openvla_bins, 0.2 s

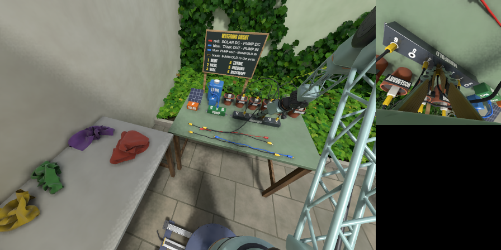R 603 -85 1055, -12 19 98, -98 15 -15, 14. Base. Camera 782, 0 -69 -73

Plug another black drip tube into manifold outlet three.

128 128 128 127 128 128 37 128 128 128
